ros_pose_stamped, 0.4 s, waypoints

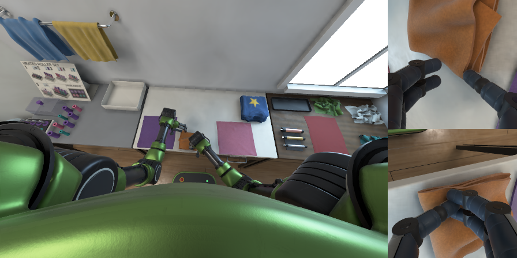R 354 25 808, 9 41 -91, 2 91 41, 0, tips 0 0 142, 12 2 145, -12 2 145. L 476 107 830, -3 -55 -83, 3 83 -55, 26, tips 0 22 145, 12 -21 146, -12 -21 146. Base. Head 3 66. Camera 92 3 1730, 41 2 -91, 5 -100 0
right_pose: {position: {x: 0.3544, y: 0.0253, z: 0.8076}, orientation: {x: 0.018, y: 0.976, z: 0.211, w: 0.040}}
right_gripper: {position: 0.0000}
right_thumb: {thumb_x: 0.0000, thumb_y: 0.0002, thumb_z: 0.1422}
right_index: {index_x: 0.0115, index_y: 0.0019, index_z: 0.1451}
right_middle: {middle_x: -0.0115, middle_y: 0.0016, middle_z: 0.1450}
left_pose: {position: {x: 0.4761, y: 0.1069, z: 0.8301}, orientation: {x: -0.016, y: -0.957, z: 0.289, w: 0.009}}
left_gripper: {position: 0.0262}
left_thumb: {thumb_x: 0.0000, thumb_y: 0.0220, thumb_z: 0.1452}
left_index: {index_x: 0.0115, index_y: -0.0215, index_z: 0.1464}
left_middle: {middle_x: -0.0115, middle_y: -0.0210, middle_z: 0.1462}
base: {forward: 0.0000, left: 0.0000, turn_left: 0.000}
head: {pan: 0.049, tilt: 1.151}

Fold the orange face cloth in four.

right_pose: {position: {x: 0.3543, y: 0.0246, z: 0.8157}, orientation: {x: 0.018, y: 0.976, z: 0.211, w: 0.040}}
right_thumb: {thumb_x: 0.0000, thumb_y: 0.0174, thumb_z: 0.1312}
right_index: {index_x: 0.0115, index_y: -0.0138, index_z: 0.1371}
right_middle: {middle_x: -0.0115, middle_y: -0.0138, middle_z: 0.1371}
left_pose: {position: {x: 0.4768, y: 0.1122, z: 0.8296}, orientation: {x: -0.016, y: -0.957, z: 0.289, w: 0.009}}
left_gripper: {position: 0.0258}
left_thumb: {thumb_x: 0.0000, thumb_y: 0.0216, thumb_z: 0.1453}
left_index: {index_x: 0.0115, index_y: -0.0211, index_z: 0.1463}
left_middle: {middle_x: -0.0115, middle_y: -0.0207, middle_z: 0.1463}
base: {forward: -0.0002, left: 0.0000, turn_left: 0.000}
